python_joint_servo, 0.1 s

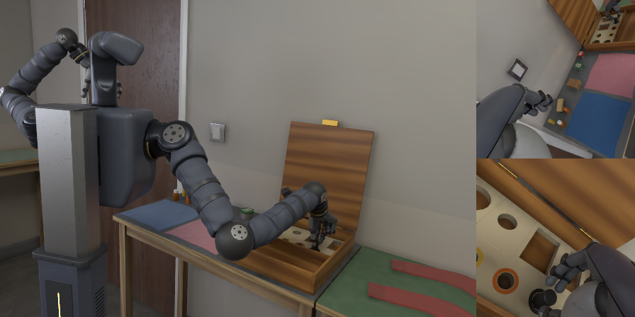R joints -41 37 63 105 62 -69 -11, 257 -644 58, 0 0 -100, 93 -38 0, 23, tips 16 27 125, 24 66 125, 6 66 125, -10 40 65, -22 39 59. L joints 111 60 -46 119 -52 95 -162, 300 180 483, -1 -4 -100, -47 88 -3, 96, tips 15 12 123, 21 -106 124, 4 -106 125, -13 -107 122, -28 -104 102. Torso joints 698. Base. Camera -856 -607 564, 95 21 -22, 23 -97 6
right.servo_j([-0.715, 0.651, 1.103, 1.833, 1.087, -1.208, -0.199])
right.gripper.move(0.023)
right.move_thumb(0.016, 0.027, 0.125)
right.move_index(0.024, 0.066, 0.125)
right.move_middle(0.006, 0.066, 0.125)
right.move_ring(-0.010, 0.040, 0.065)
right.move_little(-0.022, 0.039, 0.059)
left.servo_j([1.930, 1.050, -0.808, 2.075, -0.903, 1.661, -2.836])
left.gripper.move(0.096)
left.move_thumb(0.015, 0.012, 0.123)
left.move_index(0.021, -0.106, 0.124)
left.move_middle(0.004, -0.106, 0.125)
left.move_ring(-0.013, -0.107, 0.122)
left.move_little(-0.028, -0.104, 0.102)
torso.move(0.698)
base.move(0.000, 0.000, 0.000)

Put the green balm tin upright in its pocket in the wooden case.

right.servo_j([-0.729, 0.676, 1.150, 1.857, 1.109, -1.257, -0.174])
right.gripper.move(0.024)
right.move_thumb(0.015, 0.027, 0.125)
right.move_index(0.024, 0.066, 0.126)
right.move_middle(0.006, 0.067, 0.125)
right.move_ring(-0.010, 0.041, 0.066)
right.move_little(-0.021, 0.039, 0.059)
